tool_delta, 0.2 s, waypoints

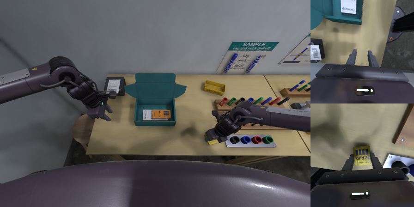R 313 706 208, 0 100 0, 96 0 28, 49. L -224 552 276, 16 99 0, 0 0 -100, 34. Base. Head 0 58. Camera 1524, 0 85 53, 100 0 0

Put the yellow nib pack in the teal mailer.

R500500494501500500496 L499500500500500500500 B500500500 E502499
